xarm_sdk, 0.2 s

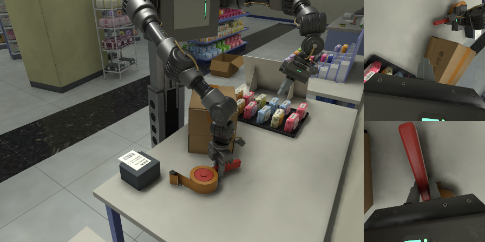R 588 -203 799, 0 0 -100, 98 -19 0, 22. L 603 110 1076, -19 -38 -90, -55 -72 42, 0. Base. Camera 1150 -798 1494, -70 51 -49, 59 81 0
right.set_servo_cartesian([588.1, -203.4, 799.1, 179.9, 0.0, 78.8])
right.set_gripper_position(169)
left.set_servo_cartesian([602.6, 110.0, 1076.3, 155.1, -4.1, -35.2])
left.set_gripper_position(0)
base.move(0.0, 0.0, 0.0)

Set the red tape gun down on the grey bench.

right.set_servo_cartesian([588.6, -203.6, 799.4, 179.8, 0.1, 78.8])
right.set_gripper_position(0)
left.set_servo_cartesian([602.3, 110.3, 1076.7, 155.1, -4.1, -35.2])
left.set_gripper_position(1)
